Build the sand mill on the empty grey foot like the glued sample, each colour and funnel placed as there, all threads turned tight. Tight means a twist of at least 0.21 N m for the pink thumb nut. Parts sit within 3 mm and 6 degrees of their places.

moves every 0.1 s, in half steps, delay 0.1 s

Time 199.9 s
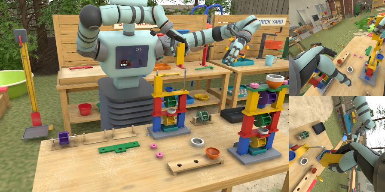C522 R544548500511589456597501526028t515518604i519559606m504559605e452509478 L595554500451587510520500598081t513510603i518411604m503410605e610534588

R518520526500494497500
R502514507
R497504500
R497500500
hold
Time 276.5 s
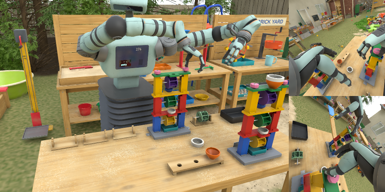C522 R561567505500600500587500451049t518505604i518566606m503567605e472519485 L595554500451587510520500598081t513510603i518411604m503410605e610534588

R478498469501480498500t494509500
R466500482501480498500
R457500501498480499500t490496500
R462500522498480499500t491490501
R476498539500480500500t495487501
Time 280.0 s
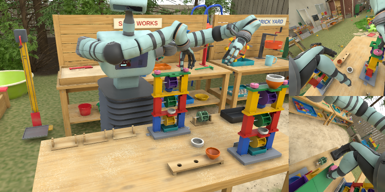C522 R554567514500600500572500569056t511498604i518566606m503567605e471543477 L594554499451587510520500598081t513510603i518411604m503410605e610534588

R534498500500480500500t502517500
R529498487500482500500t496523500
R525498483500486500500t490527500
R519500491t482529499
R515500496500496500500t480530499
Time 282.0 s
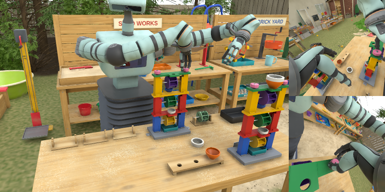C522 R550567509501600500549499587035t515519604i518566606m503567605e474546479 L594554500451587510520500598081t513510603i518411604m503410605e610534588

R510482503t483506495
R501478508t496501499
R490480503t511492504
R483488490t516490505
R485500487
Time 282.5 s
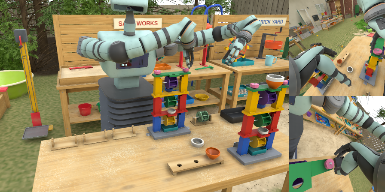C522 R552563508500600500548500588035t499519602i518566606m503567605e475543480 L595554500451587510520500598081t513510603i518411604m503410605e610534588

R493512492t510495502
R498516499
R500514503
R498508503t501500500
hold
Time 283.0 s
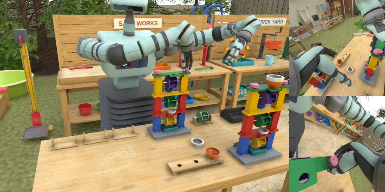C522 R551567507500600500548500588042t512512605i518566606m503567605e473545479 L595554500451587510520500598081t513510603i518411604m503410605e610534588

R494500501
hold
hold
hold
Rt500502500i500498500m501498500
Rt500505500i500495500m501495500
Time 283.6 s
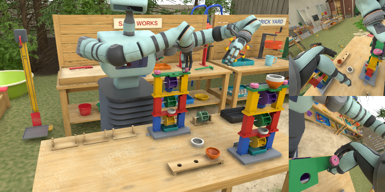C522 R551567507500600500548500587042t512512605i518566606m503567605e473546479 L595554500451587510520500598081t513510603i518411604m503410605e610534588

Ri500494500m500495500
R497496500t500505500i500494500m500495500
Rt500505500i500494500m500495500
Rt500505500i500494500m500495500
Rt500505500i500494500m500495500
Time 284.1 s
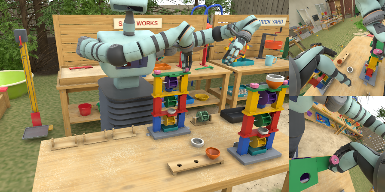C522 R551567507500600500548500587027t512519605i518558606m504559605e473546479 L595554500451587510520500598081t513510603i518411604m503410605e610534588

Rt500501499i500499499m500495500
Ri500500499m500495500
Rt501508498i500493498m500499499
Rt502524493i499482495m500495497
Rt504532488i499477492m500491496
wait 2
R496496502500504500500
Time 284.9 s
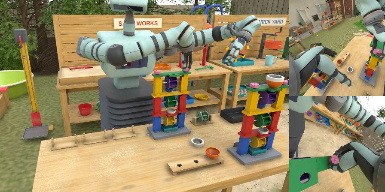C522 R551567507500600500548500587020t512522604i519555606m503554605e473546479 L595554500451587510520500598081t513510603i518411604m503410605e610534588

R496496502500528500500
R496498502500558500500
R496498502500574500500
R496496502500576500500t507532487i497478491m501491496
R497496500500576500500t508535484i497475489m501489495
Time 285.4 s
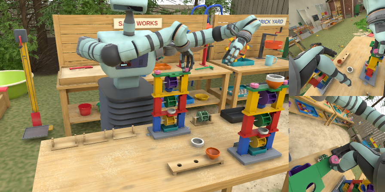C522 R551567507500600500577500564020t510522604i520555606m503554605e467544475 L595554500451587510520500598081t513510603i518411604m503410605e610534588

R499498502500572500500t510538480i496473487m501487494
R498498503500546500500t510540479i496472486
R497496500t510538481i498473488m500488495
R497496500500502500500t511538480i498473487
Rt512540478i497472486m500487494
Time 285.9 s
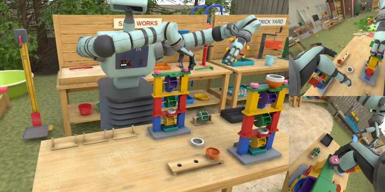C522 R551567507500600500598500520019t509522604i519554605m504554604e462536473 L595554500451587510520500598081t513510603i518411604m503410605e610534588

R497496500500506500500
R499498502500534500500
R499498502500566500500
R499498502500582500500
R499498502500586500500
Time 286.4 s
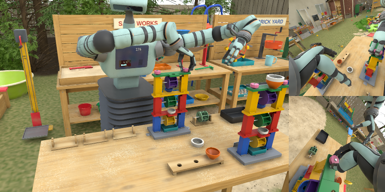C522 R551567507500600501600500494019t510522604i519555605m503554604e462529474 L594554500451587510520500598081t513510603i518411604m503410605e610534588

R499498502500586500500
R499498502499588502500
R500496500497588500500
R498496499498584499500
R498496499498554499500t515541478m501488495
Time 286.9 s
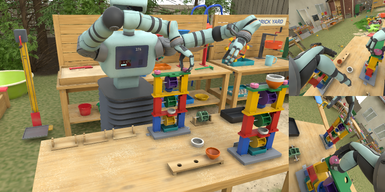C522 R551567507500600500564500423019t507522604i519554605m503554604e471508490 L595554500451587510520500598081t513510603i518411604m503410605e610534588

R497496500500520500500
hold
Rt517541477m501487494
Rt515536484i498478490m501490496
R497496500500502500500t506514497i499491498m500496499
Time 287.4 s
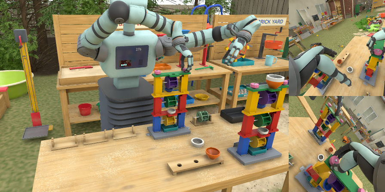C522 R551567507501600500545500411020t507522604i519554605m504554605e474504497 L595554500451587510520500598081t513510603i518411604m503410605e610534588

Rt499500500i501500500m499500500
Rt499499500i502500500m500501500
R497498500i501501500m500502500
Rt500499499i500502499m500503499
Rt500496499i500505500m500505500
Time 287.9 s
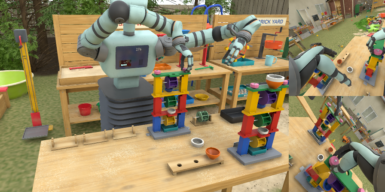C522 R551567507501600500544500410025t507519605i519555606m503556605e474504497 L595554500451587510520500598081t513510603i518411604m503410605e610534588

Rt503492499i500510499m500510500
Rt505494500i499508500m500508501
Rt504498500m500504500
R496496502500496500500m500501500
R496496502500468500500t501501500
